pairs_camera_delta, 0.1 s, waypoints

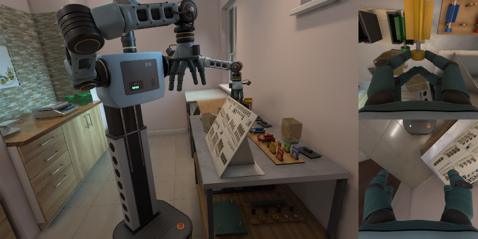R 32 -124 656, 8 95 30, 68 -28 68, 112, tips 19 -66 131, 19 66 131, -19 66 131, -19 -66 131. L 380 -119 1239, 10 95 30, 3 29 -96, 17, tips 19 16 130, 19 -17 130, -19 -6 127, -19 6 127. Base. Camera 494, -9 -95 -30

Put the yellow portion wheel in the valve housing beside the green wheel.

R: position x=+0 y=+0 z=+0 rotation rx=-0.1 ry=+0.1 rz=+0.0 index index_x=+0 index_y=+0 index_z=+0 middle middle_x=+0 middle_y=+0 middle_z=+0 ring ring_x=+0 ring_y=+0 ring_z=+0 | L: position x=-9 y=-23 z=+108 rotation rx=+0.6 ry=+0.2 rz=+0.7 grip=-15 thumb thumb_x=+0 thumb_y=-14 thumb_z=-5 index index_x=+0 index_y=+23 index_z=-10 middle middle_x=+0 middle_y=+10 middle_z=-5 ring ring_x=+0 ring_y=-10 ring_z=-5 | base forward=+0 left=+0 turn_left=+0.0
